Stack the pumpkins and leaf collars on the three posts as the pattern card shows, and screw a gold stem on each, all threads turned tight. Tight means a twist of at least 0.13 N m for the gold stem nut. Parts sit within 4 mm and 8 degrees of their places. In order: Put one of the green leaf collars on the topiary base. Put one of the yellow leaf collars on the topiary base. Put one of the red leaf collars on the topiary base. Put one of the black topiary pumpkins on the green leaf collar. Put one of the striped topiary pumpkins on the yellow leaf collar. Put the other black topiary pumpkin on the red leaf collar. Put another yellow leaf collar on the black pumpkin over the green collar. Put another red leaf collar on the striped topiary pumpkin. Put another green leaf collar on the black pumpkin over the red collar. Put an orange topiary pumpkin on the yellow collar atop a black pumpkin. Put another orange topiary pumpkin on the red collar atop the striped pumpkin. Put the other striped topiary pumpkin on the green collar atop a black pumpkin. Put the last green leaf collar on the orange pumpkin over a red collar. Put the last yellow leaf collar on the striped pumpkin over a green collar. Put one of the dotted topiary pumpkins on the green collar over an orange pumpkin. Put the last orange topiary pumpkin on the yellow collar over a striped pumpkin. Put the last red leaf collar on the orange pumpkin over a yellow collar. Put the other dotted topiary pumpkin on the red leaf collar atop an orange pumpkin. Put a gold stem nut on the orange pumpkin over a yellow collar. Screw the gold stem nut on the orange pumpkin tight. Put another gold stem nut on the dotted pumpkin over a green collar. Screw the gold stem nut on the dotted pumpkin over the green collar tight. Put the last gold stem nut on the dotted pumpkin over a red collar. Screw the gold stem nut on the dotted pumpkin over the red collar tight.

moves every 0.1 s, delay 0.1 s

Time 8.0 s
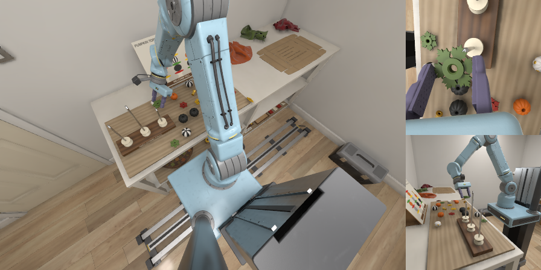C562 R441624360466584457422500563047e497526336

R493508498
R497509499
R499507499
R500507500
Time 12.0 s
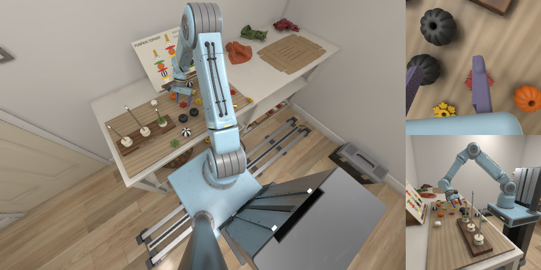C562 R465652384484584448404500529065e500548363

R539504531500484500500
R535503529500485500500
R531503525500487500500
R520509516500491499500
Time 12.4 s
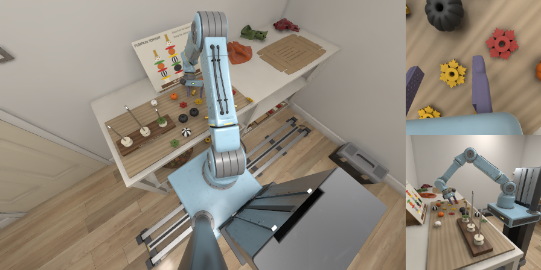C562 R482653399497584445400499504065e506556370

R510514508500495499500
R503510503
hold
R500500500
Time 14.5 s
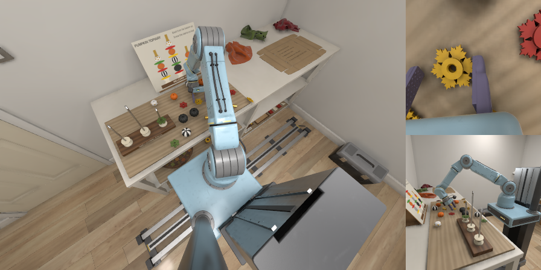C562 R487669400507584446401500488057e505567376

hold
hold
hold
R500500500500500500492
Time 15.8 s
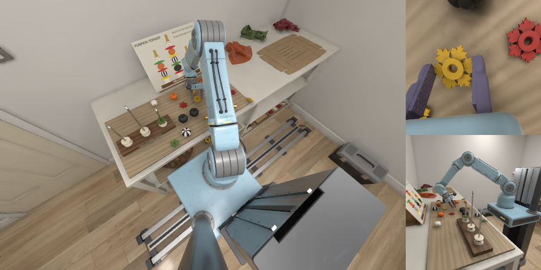C562 R484660398507584446401500488047e505562373

R460478480500499500500
R457482478
R456482477500499500500
R455482477500498500500
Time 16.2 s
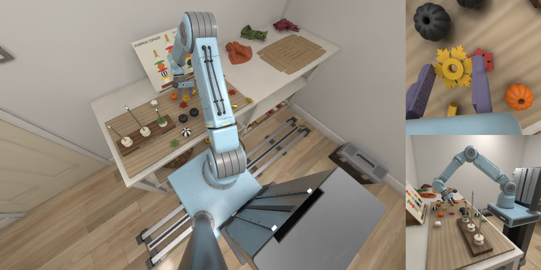C562 R467650389508584446401500487047e497554367

R455483477
R456482478500499501500e483494488
R456482477
R457482477499499500500
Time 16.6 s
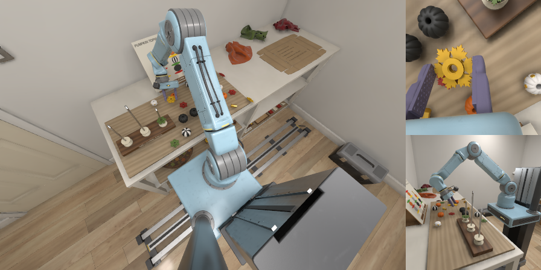C562 R448643379508584447401500484047e488550360

R456482476
R457482476500499500500
R458482475500499501500
R459481473500499501500
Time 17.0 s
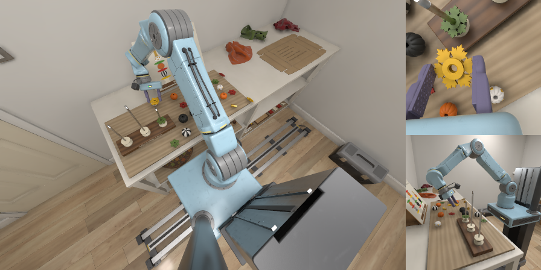C562 R426634367509584447402500483047e477548352

R460481472500499500500
R462480468500499500500
R465481466
R469480463
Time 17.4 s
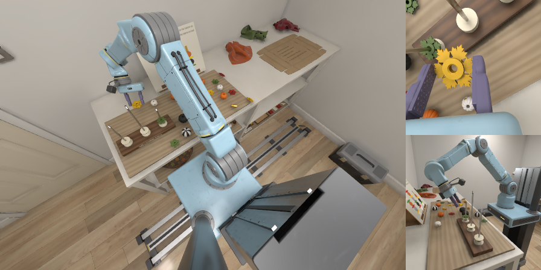C562 R412626355510584447402500482047e471547347

R472480461500499500500
R477481463
R481484466
R487488473
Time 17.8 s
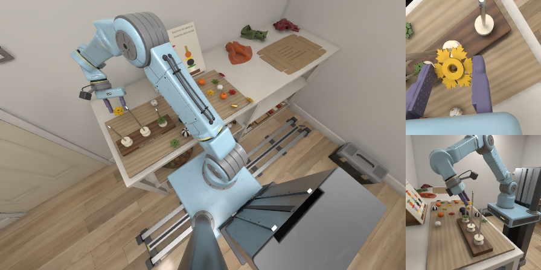C562 R401618339511584447402500481047e465544338

R491491480499500500500
R496495489
hold
R500500500
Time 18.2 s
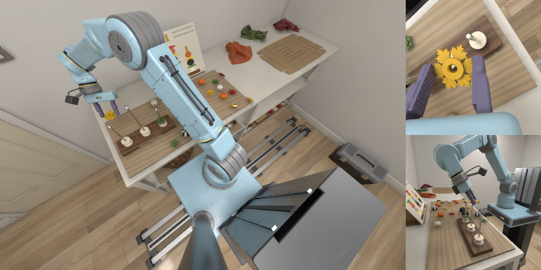C562 R398615331510584446402500481047e464542333

hold
R499500499
R497501492
R494501485
R493500481
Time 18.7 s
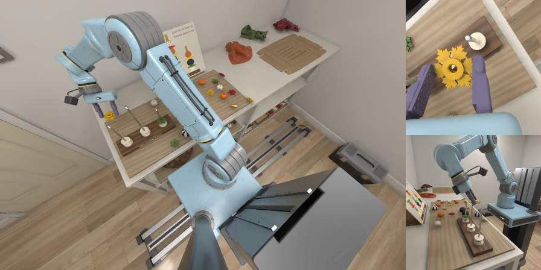C562 R397615329511584446402500481047e463542332

R493500483
R495502487
R497503493
R499505498
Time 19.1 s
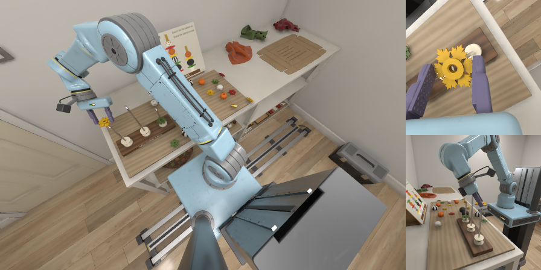C562 R394615323511584446402500481047e461541329

R500506499
R500508500
R500510500
R500512500
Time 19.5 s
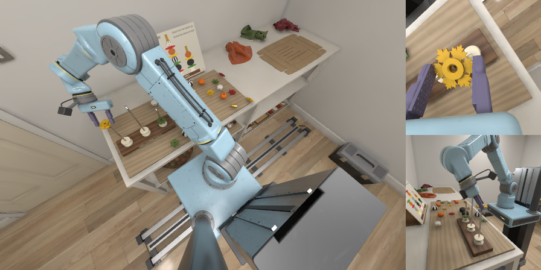C562 R394618322511584446402500481047e461542330

R500515500
R500523500e495509508
R500531500e493513509
R500535500e492514508
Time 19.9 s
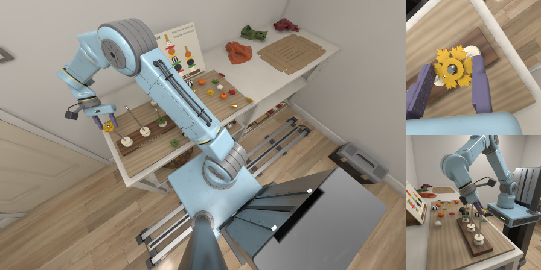C562 R394625322511584446402500480047e459545332

R500534500
R500534500
R500534500
R500534500
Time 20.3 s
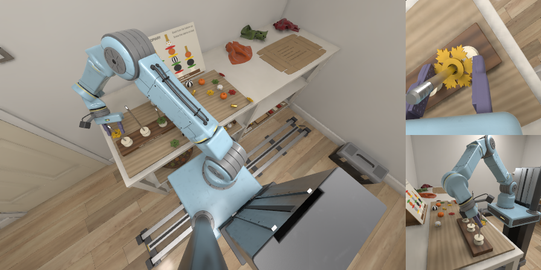C562 R394642322511584446402500480047e454553335

R500533500
R500526500
R500518500
R500510500
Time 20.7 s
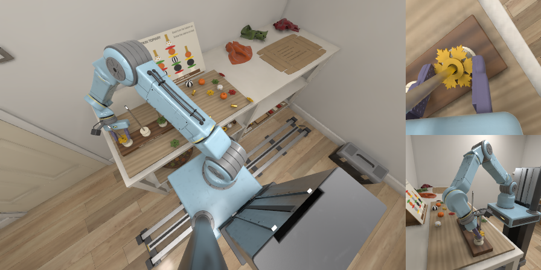C562 R394654322511584446402500481047e450560338

R500505500
hold
R500501500500500500513
hold
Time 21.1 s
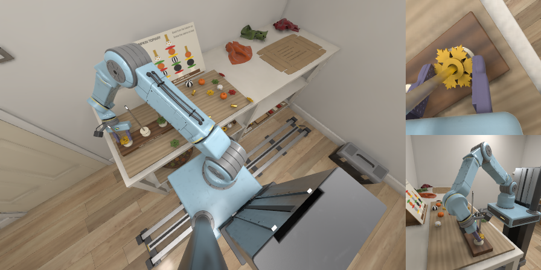C562 R394656322511584446402500481047e449561338

hold
hold
hold
R498500499
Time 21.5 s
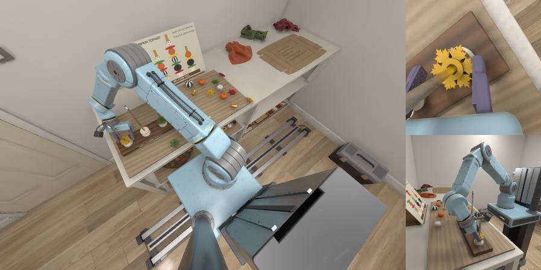C562 R394657322511584446402500481060e449561338

R496500499
R496500499
hold
hold
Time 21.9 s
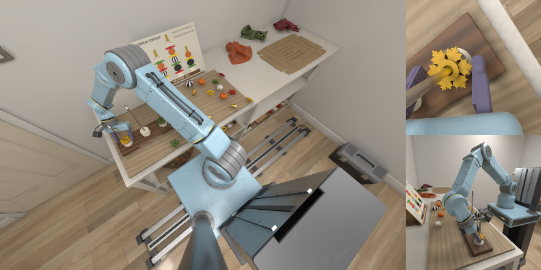C562 R393656322511584446402500480060e449561337

hold
R499492506
R498484513500501500500
R500480525500503500500
R503480535500506500500
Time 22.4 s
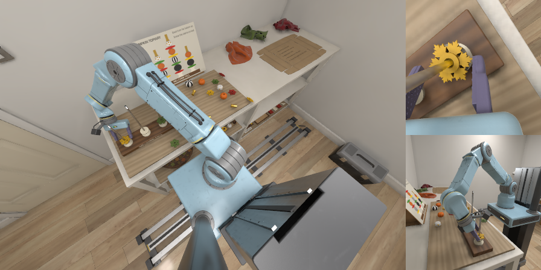C562 R392653324510584446402500481060e450560338

R512486543499509500500
R522494546499511500503
R531501544499512500500
R535502540500511500500
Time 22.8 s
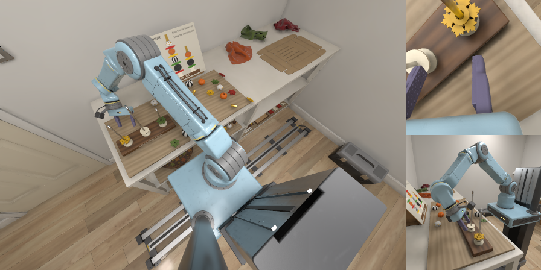C562 R397647342504583445400500494062e457558345

R538503537500510500500
R540504536500510500503
R541504535500510499500
R542503535501510499500e530495517
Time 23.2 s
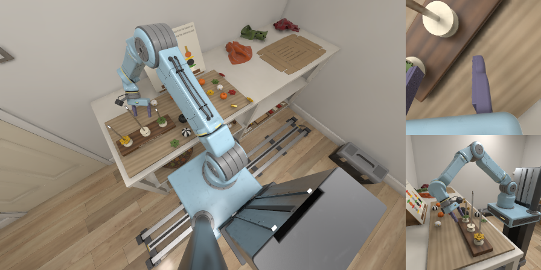C562 R416649361493583445401500512066e472554354

R542504534500510500500
R542504533500509500500
R542504533500509500500
R543504533501510500500
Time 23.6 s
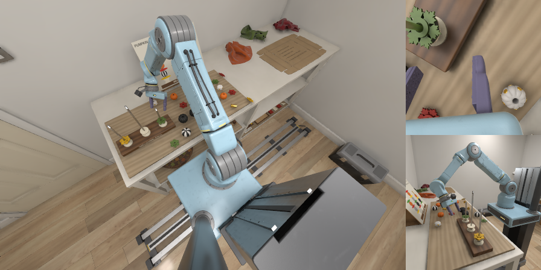C562 R431650374487583446403500524066e482553359

R544504533500510500500
R542503532500509500500
R539504530500509500500
R534506526501508500500
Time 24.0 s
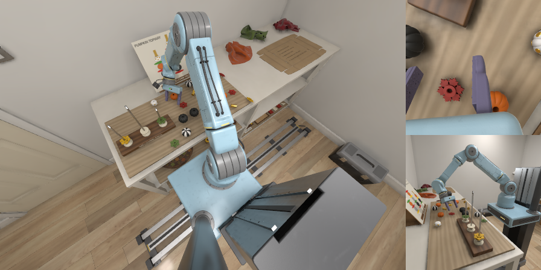C562 R450652388479583449408500538066e494553365

R523510518501505499500
R513513510500503499500
R505510504500501500500
hold
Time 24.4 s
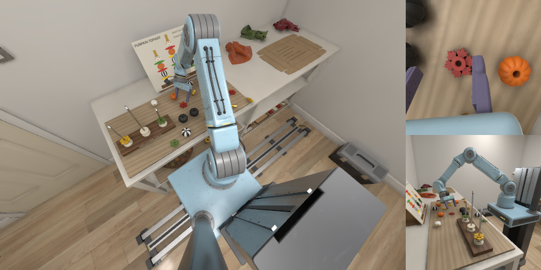C562 R461656397475584451411500546066e500557369

hold
R499500500
R499501500
R499505499500498500500
R499510499500496500500
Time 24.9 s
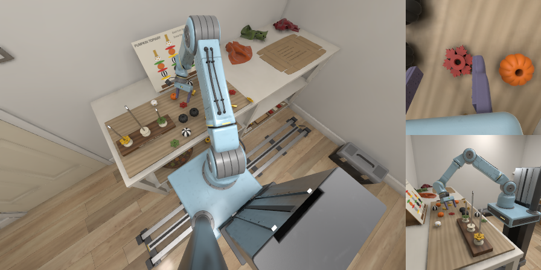C562 R461657397475584452411500546066e500557370

R499514499500496500500
R499517500
R499518500
R500518500
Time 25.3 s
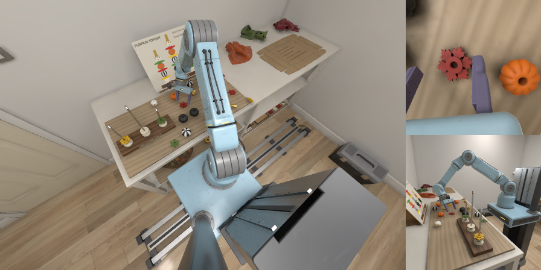C562 R460662397477584450409500542066e498561372

R502514499
R504510498
R505506498
R504503498
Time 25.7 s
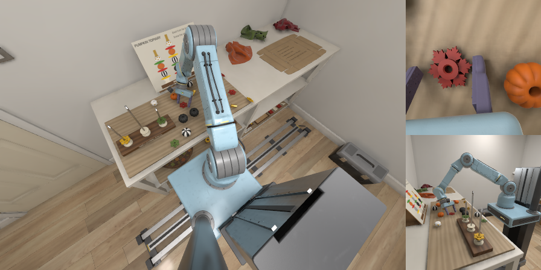C562 R461669396477584451409500542066e498565374

hold
hold
R501500500500500500475
hold
